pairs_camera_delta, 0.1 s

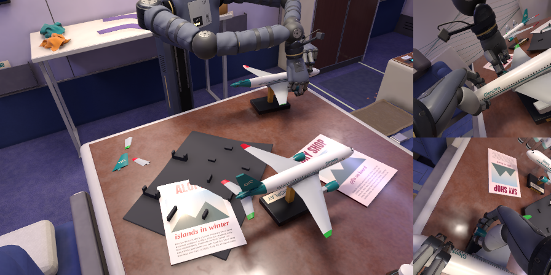R 354 -192 1189, 6 47 88, 24 85 -47, 18, tips 18 28 125, 24 60 126, 5 61 125, -10 43 56, -22 42 51. L 396 -268 1241, 11 97 22, -25 -19 95, 31, tips 16 -24 124, 25 -70 125, 8 -71 125, -10 -43 55, -22 -42 51. Base. Camera 1444, -7 -78 -62

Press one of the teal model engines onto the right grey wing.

R: position x=-6 y=+3 z=-2 rotation rx=-0.2 ry=-0.1 rz=+0.5 grip=-15 thumb thumb_x=+2 thumb_y=+35 thumb_z=-15 index index_x=-5 index_y=-23 index_z=-10 middle middle_x=+0 middle_y=-13 middle_z=-7 ring ring_x=+0 ring_y=-1 ring_z=+0 little little_x=+1 little_y=-1 little_z=+1 | L: position x=+8 y=-3 z=+3 rotation rx=+0.3 ry=-0.7 rz=-0.8 grip=-15 thumb thumb_x=+2 thumb_y=-34 thumb_z=-13 index index_x=-3 index_y=+20 index_z=-6 middle middle_x=-3 middle_y=+18 middle_z=-7 ring ring_x=+0 ring_y=+0 ring_z=+0 little little_x=+1 little_y=+1 little_z=+0 | base forward=+0 left=+0 turn_left=+0.0
